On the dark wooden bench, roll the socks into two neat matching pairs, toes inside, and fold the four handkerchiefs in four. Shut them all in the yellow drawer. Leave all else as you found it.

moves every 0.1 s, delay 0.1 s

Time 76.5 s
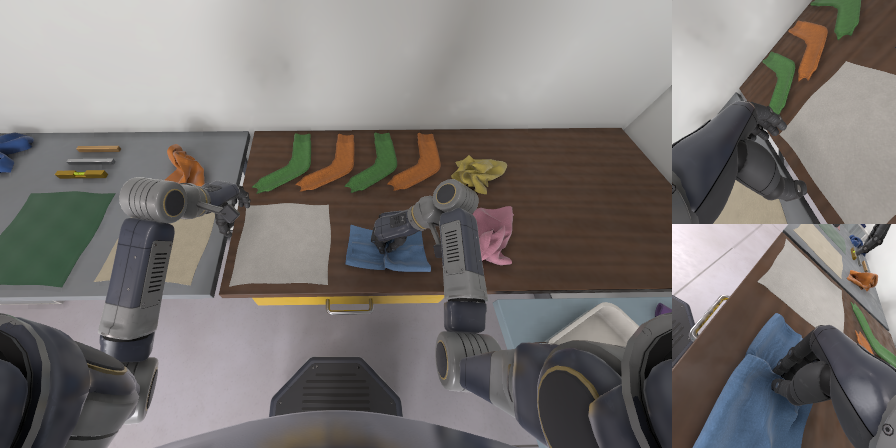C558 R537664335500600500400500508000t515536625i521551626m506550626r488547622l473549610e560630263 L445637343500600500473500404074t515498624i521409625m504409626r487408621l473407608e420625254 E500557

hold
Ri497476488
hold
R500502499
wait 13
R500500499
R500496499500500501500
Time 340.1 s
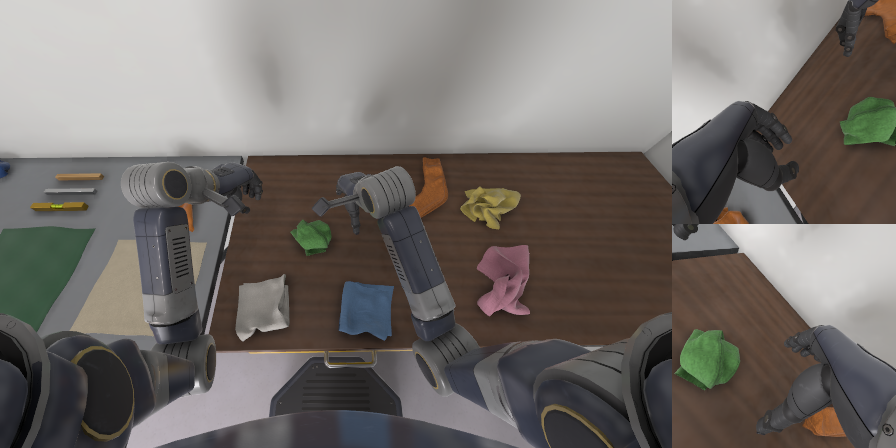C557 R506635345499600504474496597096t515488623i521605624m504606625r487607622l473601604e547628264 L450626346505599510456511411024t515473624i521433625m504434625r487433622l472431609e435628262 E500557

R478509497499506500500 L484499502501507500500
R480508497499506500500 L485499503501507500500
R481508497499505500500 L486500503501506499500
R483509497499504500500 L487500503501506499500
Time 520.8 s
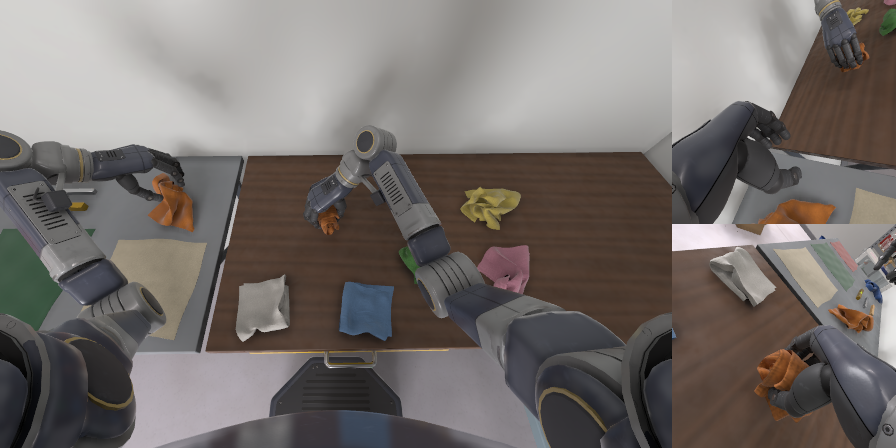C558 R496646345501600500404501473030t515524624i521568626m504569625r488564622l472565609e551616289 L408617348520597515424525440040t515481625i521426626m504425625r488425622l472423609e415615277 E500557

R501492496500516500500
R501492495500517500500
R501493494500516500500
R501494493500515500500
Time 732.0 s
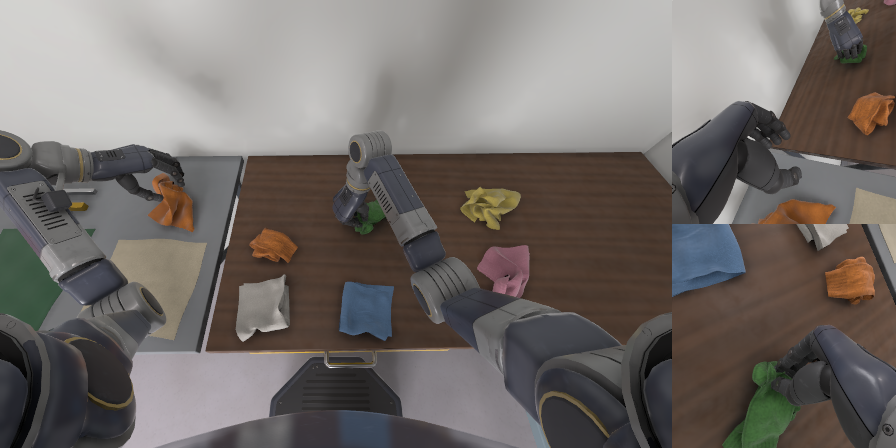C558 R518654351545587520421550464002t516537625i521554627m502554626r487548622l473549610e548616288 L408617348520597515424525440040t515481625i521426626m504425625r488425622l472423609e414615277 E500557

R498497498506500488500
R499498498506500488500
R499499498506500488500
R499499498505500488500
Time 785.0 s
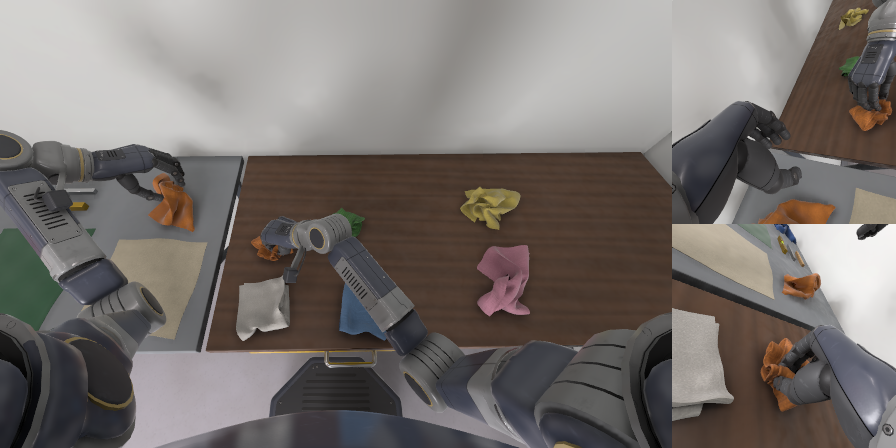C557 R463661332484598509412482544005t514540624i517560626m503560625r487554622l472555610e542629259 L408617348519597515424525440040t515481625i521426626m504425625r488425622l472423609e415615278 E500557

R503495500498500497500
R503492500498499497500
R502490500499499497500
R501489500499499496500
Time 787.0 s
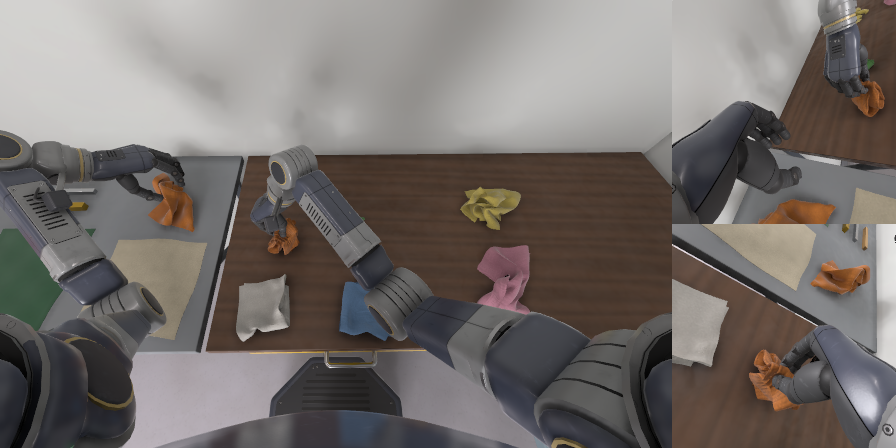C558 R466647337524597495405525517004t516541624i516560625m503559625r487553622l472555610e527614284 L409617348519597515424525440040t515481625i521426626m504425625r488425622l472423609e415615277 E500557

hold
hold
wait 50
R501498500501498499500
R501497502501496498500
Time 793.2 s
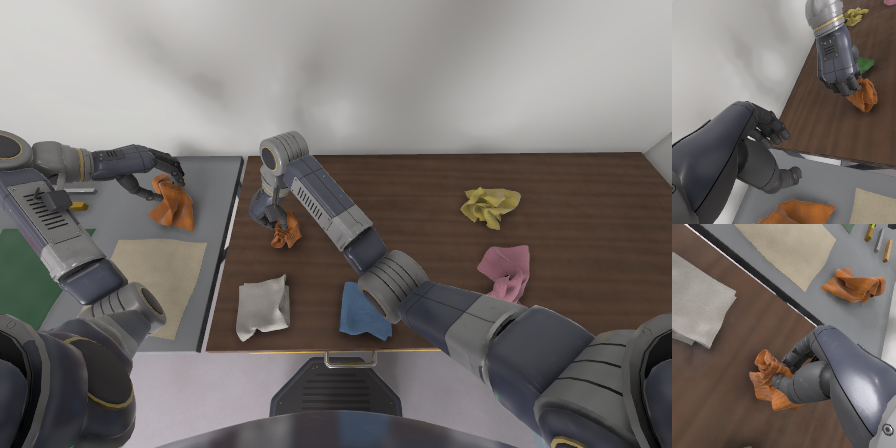C558 R467644341532595501405532501003t517541624i516560625m503558625r487553622l472555610e525609289 L408617348519597515424525440040t515481625i521426626m504425625r488425622l472423609e415615277 E500557

R502496504501493497500
R502496504501493497500
R502496504501492496500
R502496504501491496500
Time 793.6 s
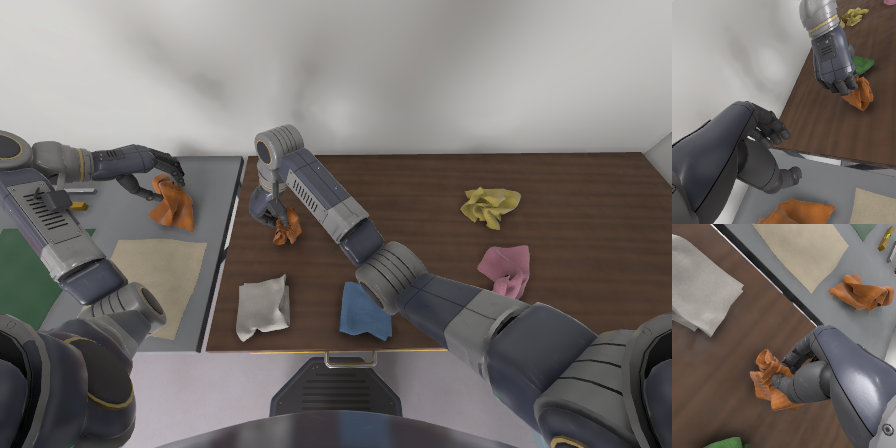C558 R468643343536593506407537491003t517541624i516560625m504558625r487553622l472555610e523605292 L409617348519597515424525440040t515481625i521426626m504425625r488425622l472423609e415615277 E500557

R502496504501490496500
R502496504501490496500
R502496505501490496500
R502497505501489496500i504476490
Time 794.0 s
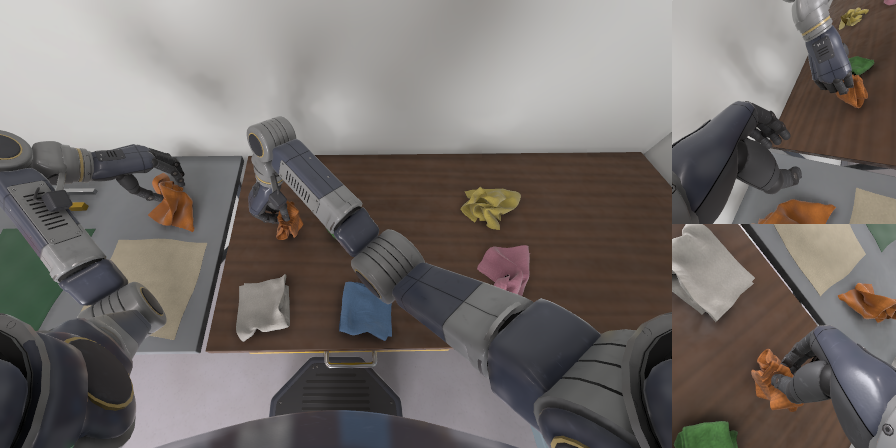C558 R468641346540591513412542478003t518541624i516560625m504558625r487553622l472555610e521600295 L409617348519597515424525440040t515481625i521426626m504425625r488425622l472423609e415615277 E500557

R502497505501489496500
R502497505501488495500
R503498506501488495500
R502498506502488495500
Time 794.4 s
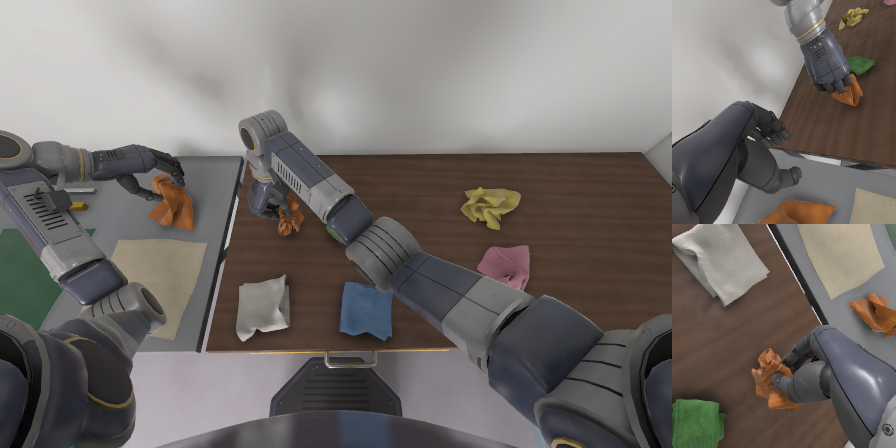C558 R469640349544587522421549463002t519542624i517560626m504558625r487553622l472555610e519595298 L409617348519597515424525440040t515481625i521426626m504425625r488425622l472423609e415615277 E500557

R502499506504488494500
R502500507506488494500
R503501508507489494500
R503501508508489494500
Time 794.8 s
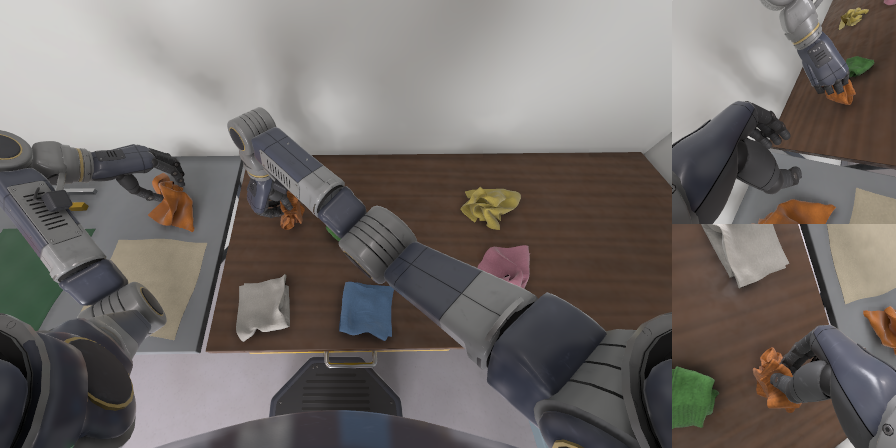C558 R470640353546581535433558454002t520542624i517560626m504557624r487553622l472555610e517592298 L409617348520597515424525440040t515481625i521426626m504425625r488425622l472423609e415615277 E500557

R503501508508489494500l500499500
R502501508507489494500
R502502508507490494500
R502502508508490494500
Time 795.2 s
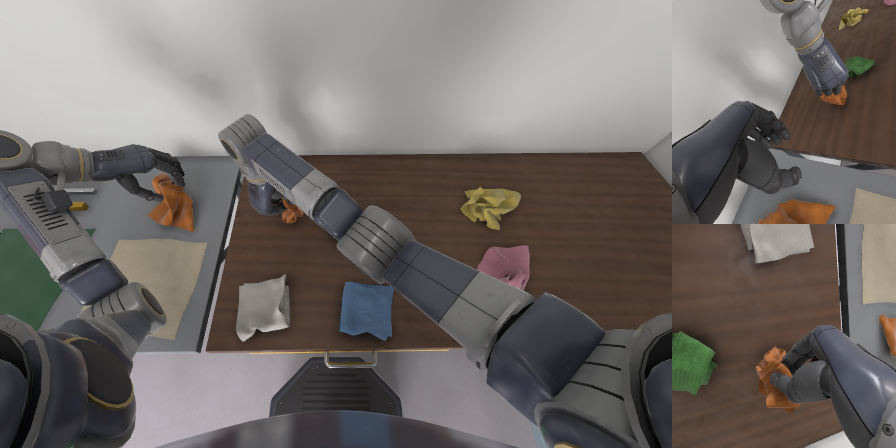C558 R470641358546572552447569451001t521542624i517560626m504557624r487553622l472555610e516591298 L409617348519597515424525440040t515481625i521426626m504425625r488425622l472423609e415615277 E500557

R503502508508489494500
R503502507507489494500
R503502506507490494500
R503503505507491494500
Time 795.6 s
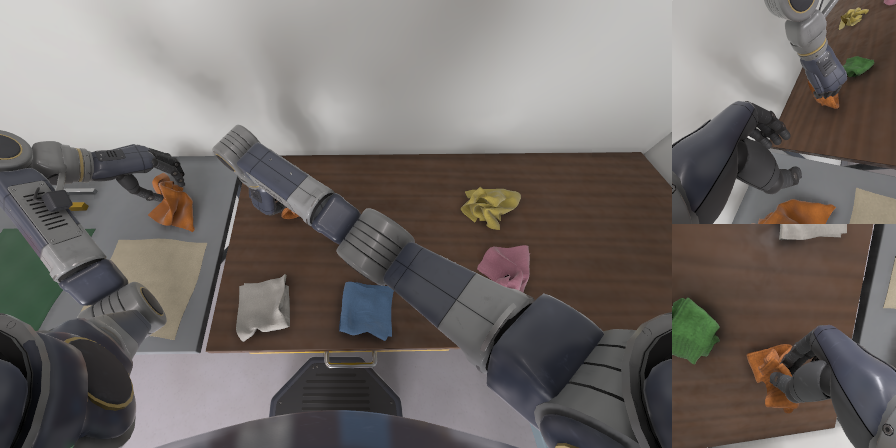C558 R471642362543561566462579451001t521543623i516561626m504557624r487553622l472554610e517593297 L409617348519597515424525440040t515481625i521426626m504425625r488425622l472423609e415615277 E500557

R503503504507491495500
R502502503506491495500
R503502501506491495500
R502502500506492495500
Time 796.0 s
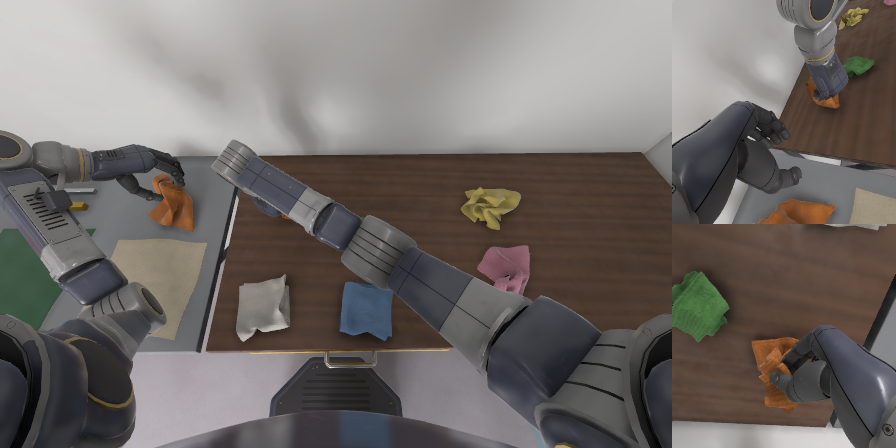C558 R471643365537551577476586455001t522543623i516561626m504556624r487553622l472554610e519596296 L409617348520597515424525440040t515481625i521426626m504425625r488425622l472423609e415615277 E500557

R502503499506495496500
R501502499508497496500
R501503498508499496500
R500503498508499497500
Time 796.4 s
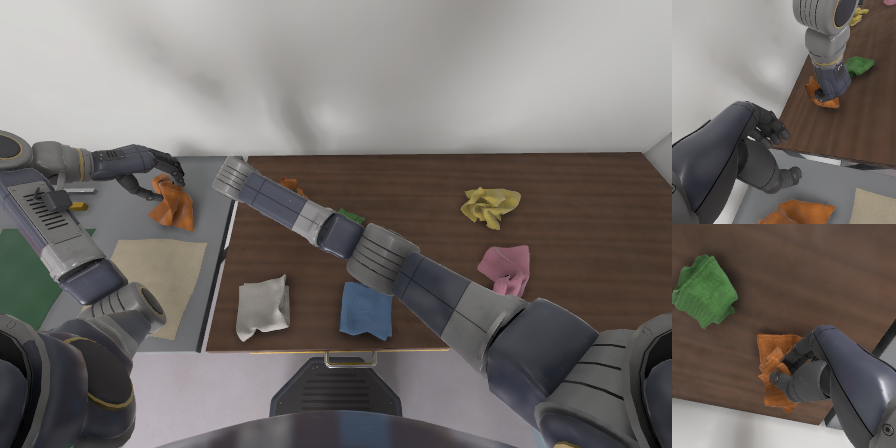C558 R472644365535540585485592463000t522543623i516561626m504556624r487553622l472554610e520599295 L409617348519597515424525440040t515481625i521426626m504425625r488425622l472423609e415615277 E500557

R501503498508500497500
R501503498507500498500
R501503498507500498500
R501503498507500498500
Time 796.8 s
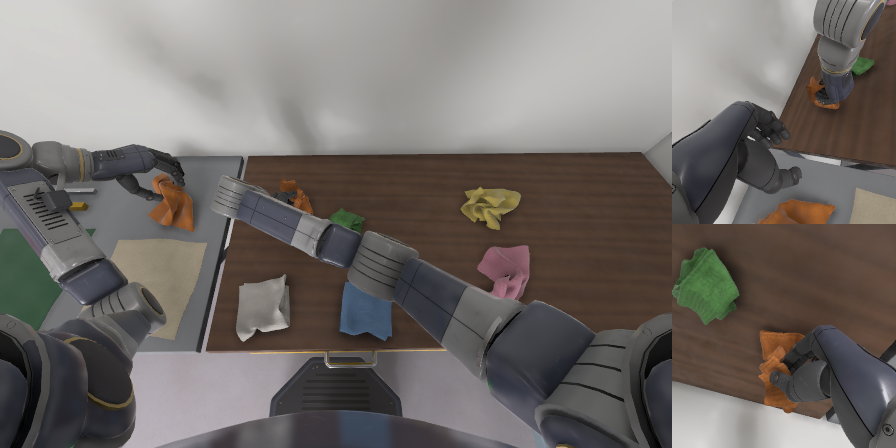C558 R471645365536529589489596473000t522543623i516561626m504556624r487553622l472554610e520601293 L409617348520597515424525440040t515481625i521426626m504425625r488425622l472423609e415615277 E500557

R501503499506500497500
R501503499505500498500
R501502499505500498500
R502502498505500498500
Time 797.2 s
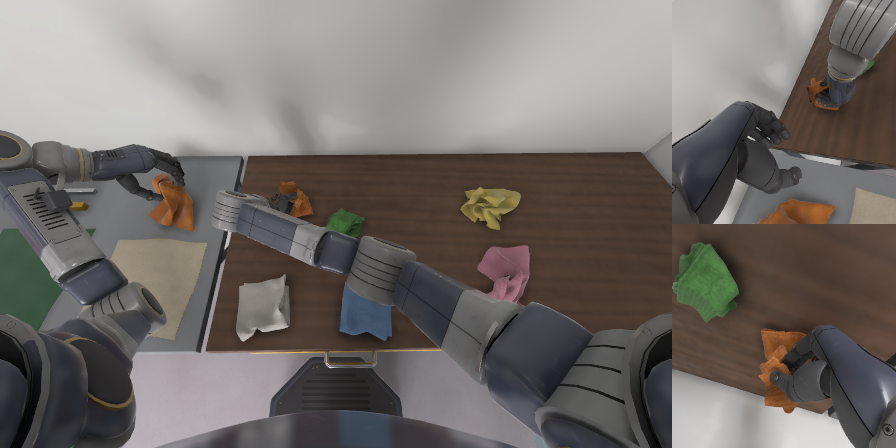C558 R471647365537520591492598481000t522544623i516561626m504556624r487553622l472554610e519602292 L408617348520597515424525440040t515481625i521426626m504425625r488425622l472423609e415615277 E500557

R501502499505500498500
R501502499505500498500
hold
hold
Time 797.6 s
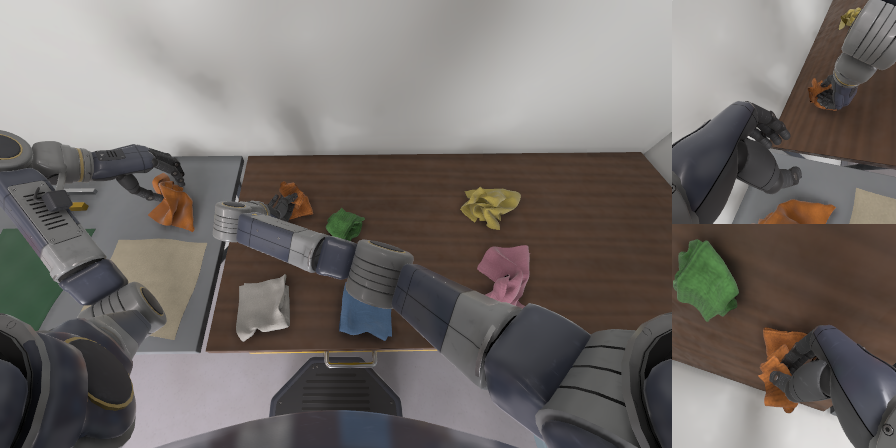C558 R471647365537512592496599488000t522544623i516561626m504556624r487553622l472554610e518602291 L409617348519597515424525440040t515481625i521426626m504425625r488425622l472423609e415615277 E500557

R501499499
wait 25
R501501499
R501502499
R501502498
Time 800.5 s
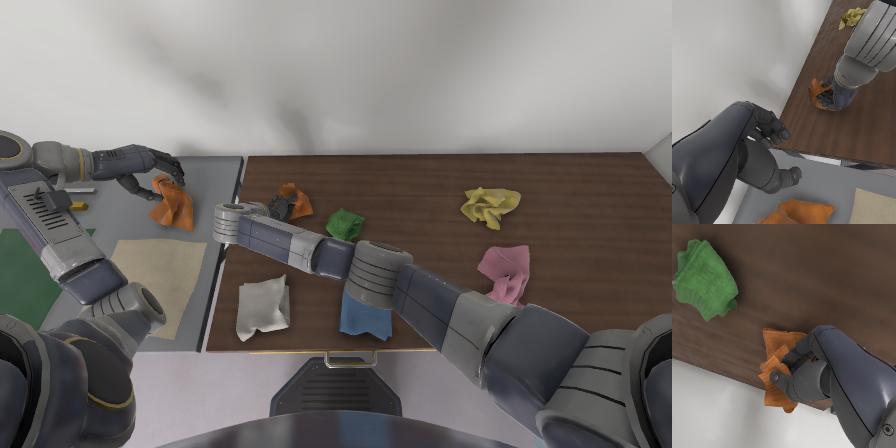C558 R471648365537512592495599488000t522544623i516561626m504556624r487553622l472554610e518602291 L409617348519597515424525440040t515481625i521426626m504425625r488425622l472423609e415615277 E500557

R502503498
R502504498
R501504498
R500504497
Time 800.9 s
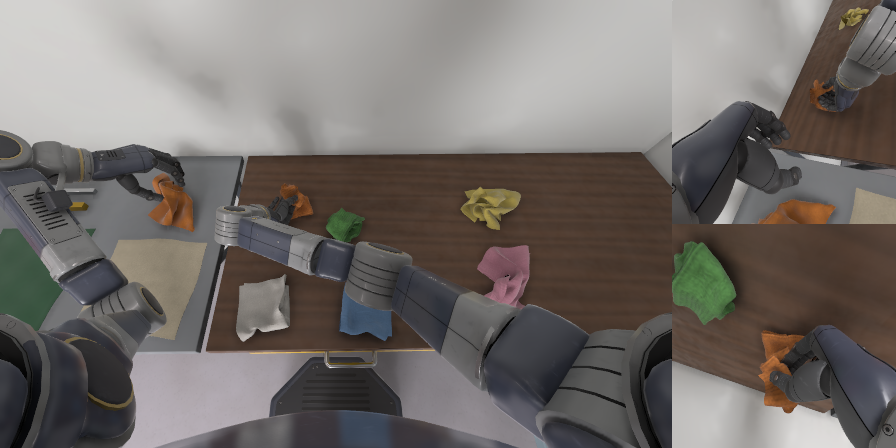C558 R472650365537512592495599488000t522544623i516561626m504556624r487553622l472554610e518603290 L409617348519597515424525440040t515481625i521426626m504425625r488425622l472423609e415615277 E500557

R500504497
R501504496
R501503496
R500503495
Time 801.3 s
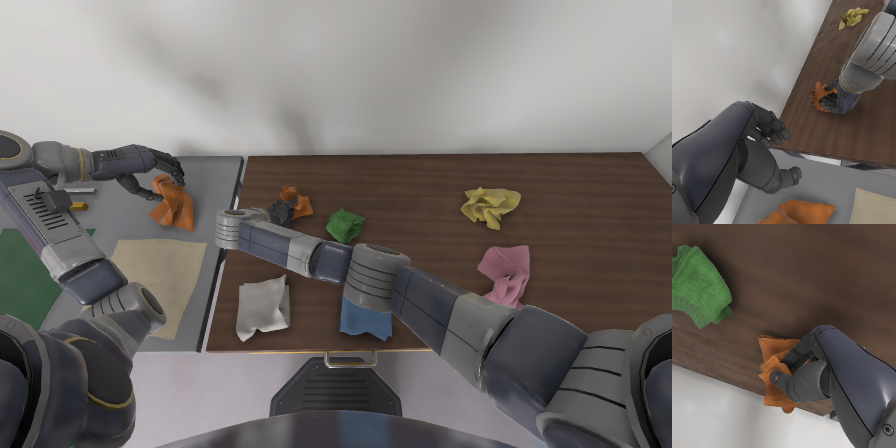C558 R471652364537512592495599488000t522544623i516561626m504556624r487553622l472554610e517603290 L409617348520597515424525440040t515481625i521426626m504425625r488425622l472423609e415615277 E500557

R500503495
R500503495
R499502495
R499502495499500501500
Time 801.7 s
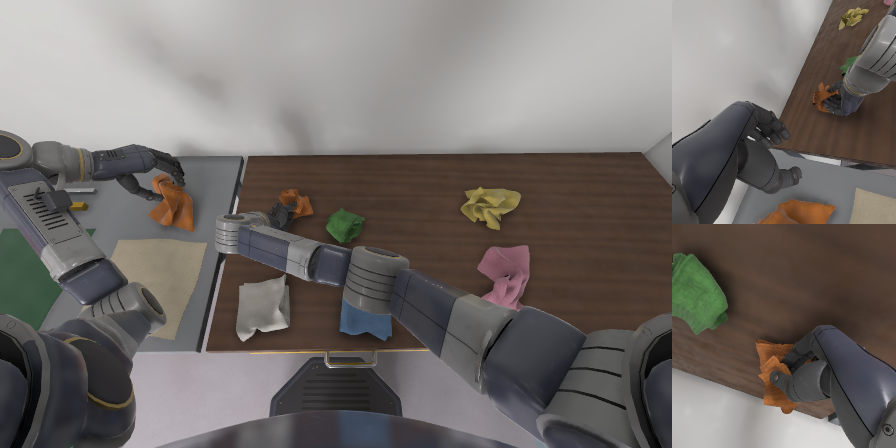C558 R471654362537512592495599488000t522544623i516561626m504556624r487553622l472554610e517603289 L409617348520597515424525440040t515481625i521426626m504425625r488425622l472423609e415615277 E500557

R499501494498501501500
R500501494498501501500
R499500494497500502500
R499501494496500502500
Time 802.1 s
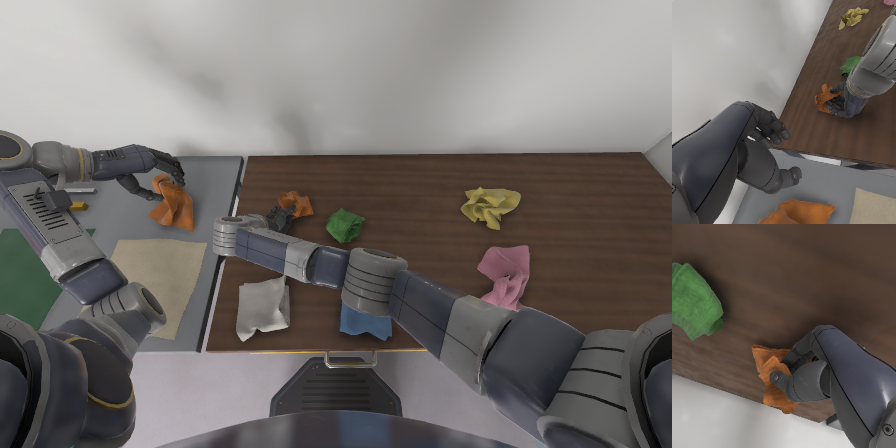C558 R470655360538516591494599486000t522544623i516561626m504556624r487553622l472554610e517604288 L409617348520597515424525440040t515481625i521426626m504425625r488425622l472423609e415615277 E500557

R499500495496500502500
R499499495496500502500
R499500494496500502500
R499500494496500501500
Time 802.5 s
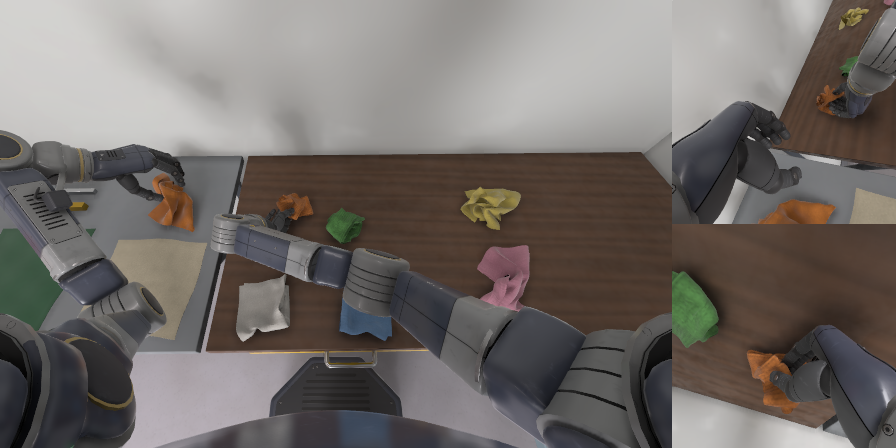C558 R469655358537523590491597479000t522544623i516561626m504556624r487553622l472554610e517604288 L409617348520597515424525440040t515481625i521426626m504425625r488425622l472423609e415615277 E500557

R500500494496500501500
R499500494497500502500
R499500494497500502500
R500500494497500502500
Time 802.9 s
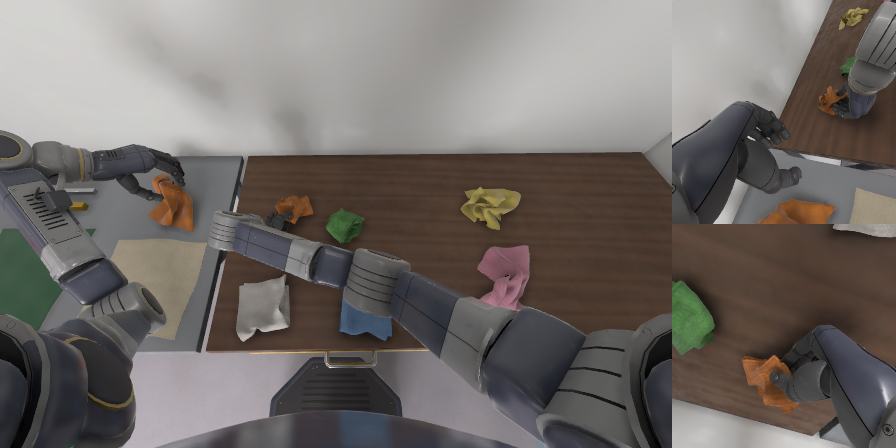C558 R468656356536529589489596474000t522544623i516561626m504556624r487553622l472554610e518605288 L409617348520597515424525440040t515481625i521426626m504425625r488425622l472423609e415615277 E500557

R500501495496500501500
R500501495496500501500
R499500494497500501500
R499500494497500502500
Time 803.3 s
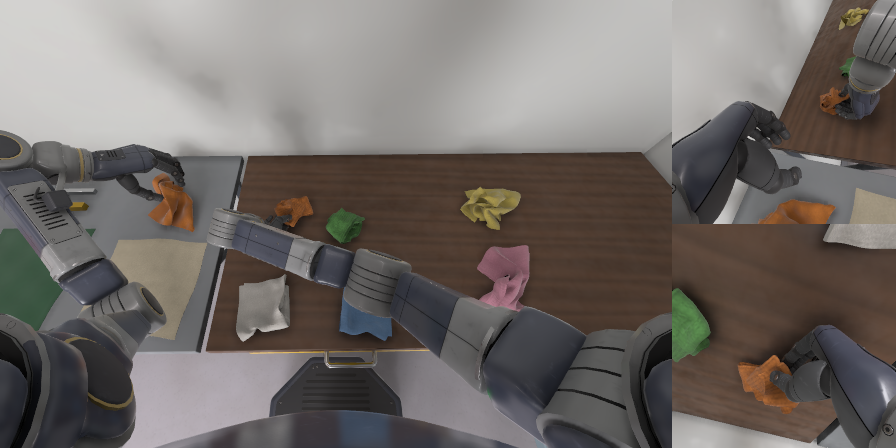C558 R467657354535534587487594468000t522544623i516561626m504556624r487553622l472554610e518605288 L409617348520597515424525440040t515481625i521426626m504425625r488425622l472423609e415615277 E500557

R499500494497500502500
R500500495497501501500
R499501495497500501500
R499500496498500501500
